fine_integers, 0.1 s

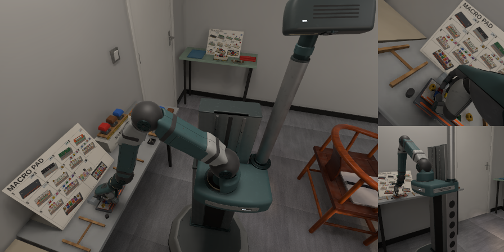R 132 -532 785, 10 -5 -99, -3 -100 5, 7, tips 17 31 106, 18 63 108, 7 44 74. Base. Camera 545 -64 1691, -75 -11 -65, -15 99 1
13183,-53213,78506,30862,-435,1576,732,1747,3105,10650,1815,6305,10804,656,4369,7378,0,0,0

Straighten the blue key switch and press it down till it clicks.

13101,-53104,78397,30695,-283,1502,818,1753,3140,10657,1820,6251,10774,655,4371,7391,0,0,0
